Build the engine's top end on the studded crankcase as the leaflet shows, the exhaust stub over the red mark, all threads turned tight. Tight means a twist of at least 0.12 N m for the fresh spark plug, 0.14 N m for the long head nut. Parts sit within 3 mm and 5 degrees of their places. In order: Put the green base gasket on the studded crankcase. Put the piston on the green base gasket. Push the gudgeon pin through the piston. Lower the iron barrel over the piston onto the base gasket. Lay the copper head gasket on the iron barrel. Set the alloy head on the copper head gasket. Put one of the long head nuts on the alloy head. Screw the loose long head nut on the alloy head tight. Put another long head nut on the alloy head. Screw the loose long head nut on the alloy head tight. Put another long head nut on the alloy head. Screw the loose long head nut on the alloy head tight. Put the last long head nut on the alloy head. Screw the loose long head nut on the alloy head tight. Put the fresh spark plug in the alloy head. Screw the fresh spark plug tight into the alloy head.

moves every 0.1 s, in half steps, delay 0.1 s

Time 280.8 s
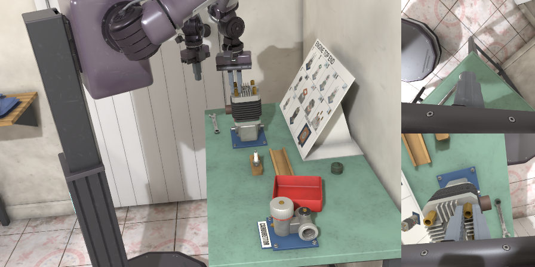C528 R513641580500600500407500536012e521536514 L480655654500600500578500562000e415554670

R496500495500612500500
R496500495500612500500e512528494
R496500495500612500500
R496500495499612502500
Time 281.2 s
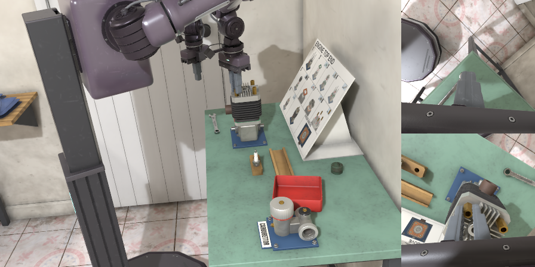C528 R513641580501600500466500594012e523543512 L480655654500600500578500562000e415554670

R496500495502612501500e503512500
R495500496502612501500e499504504
R495500496499612502500e498498506
R495500496499612502500e500502503
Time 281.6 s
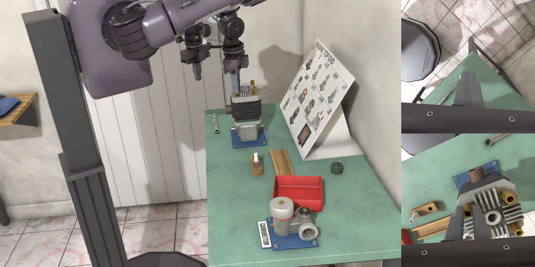C528 R513641580500600500549500587012e524544512 L479655654500600500578500562000e415554670

R495500496500610500500e498498506
R495500496500600500500
R495500496500588500500e502508501
R497500498500572500500e497496508
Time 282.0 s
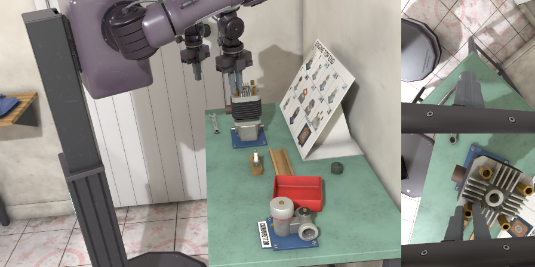C528 R513641580500600500597500524012e524545512 L480655654500600500578500562000e415554670

R497500498500558500500e498492503
R497500498502548501500
R497500498502540501500
R497500498500530500500
